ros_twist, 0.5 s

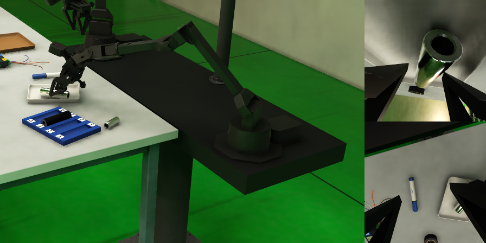R 296 -206 191, -2 1 -100, 0 100 1, 66. L 439 -93 28, 46 -49 -74, 72 69 0, 46. Camera 1224 1661 837, -55 -72 -43, -81 58 7

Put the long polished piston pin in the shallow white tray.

right_twist: {linear: {x: 0.000, y: 0.000, z: 0.000}, angular: {x: 0.00, y: 0.00, z: 0.00}}
right_gripper: {position: 0.066}
left_twist: {linear: {x: -0.017, y: 0.011, z: 0.093}, angular: {x: 0.02, y: -0.01, z: -0.01}}
left_gripper: {position: 0.066}
